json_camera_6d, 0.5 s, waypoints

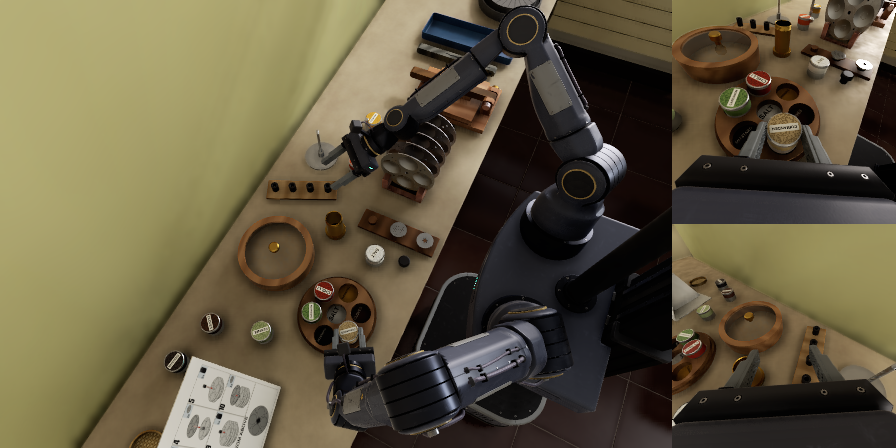R -12 -133 1152, -76 49 42, -31 -85 43, 71. L 30 267 1062, 0 -44 90, 100 -7 -4, 48. Base. Camera 1138, -6 -43 -90
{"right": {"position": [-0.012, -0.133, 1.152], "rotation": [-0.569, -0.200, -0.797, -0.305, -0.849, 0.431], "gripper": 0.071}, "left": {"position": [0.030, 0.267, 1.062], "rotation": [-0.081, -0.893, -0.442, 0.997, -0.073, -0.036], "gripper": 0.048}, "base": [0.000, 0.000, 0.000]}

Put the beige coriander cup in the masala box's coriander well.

{"right": {"position": [-0.012, -0.134, 1.151], "rotation": [-0.566, -0.200, -0.800, -0.311, -0.847, 0.432], "gripper": 0.071}, "left": {"position": [0.032, 0.275, 1.078], "rotation": [-0.092, -0.892, -0.442, 0.996, -0.087, -0.032], "gripper": 0.039}, "base": [0.000, 0.000, 0.000]}
